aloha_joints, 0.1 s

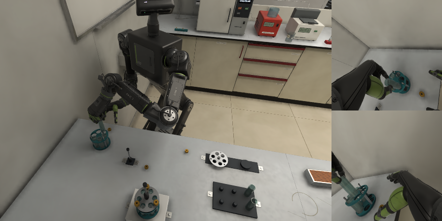R joints -5 9 -53 115 -67 -65 136, 414 -6 56, 79 48 -37, 56 -81 16, 96, tips 15 -12 123, 21 106 124, 4 106 125, -13 107 122, -28 104 102. L joints 63 30 -59 117 40 -99 59, 481 79 163, 1 1 -100, -99 12 -1, 10, tips 15 -30 124, 15 -65 125, 7 -45 62, -10 -43 56, -22 -42 51. Torso joints 450. Base. Camera 726 740 824, -54 -49 -69, -68 73 1
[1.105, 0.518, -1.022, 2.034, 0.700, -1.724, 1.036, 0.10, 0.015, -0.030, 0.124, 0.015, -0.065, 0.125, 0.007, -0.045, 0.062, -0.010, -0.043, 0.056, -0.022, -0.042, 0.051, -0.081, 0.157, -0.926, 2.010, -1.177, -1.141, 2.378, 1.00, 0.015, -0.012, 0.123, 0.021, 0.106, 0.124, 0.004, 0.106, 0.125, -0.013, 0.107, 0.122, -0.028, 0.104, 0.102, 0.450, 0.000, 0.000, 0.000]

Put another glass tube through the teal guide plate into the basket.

[1.082, 0.523, -1.034, 2.033, 0.676, -1.704, 1.039, 0.00, 0.016, -0.040, 0.122, 0.017, -0.055, 0.123, 0.007, -0.045, 0.062, -0.010, -0.043, 0.056, -0.021, -0.041, 0.051, -0.081, 0.157, -0.926, 2.010, -1.177, -1.141, 2.378, 1.00, 0.015, -0.012, 0.123, 0.021, 0.106, 0.124, 0.004, 0.106, 0.125, -0.013, 0.107, 0.122, -0.028, 0.104, 0.102, 0.450, 0.000, 0.000, 0.000]
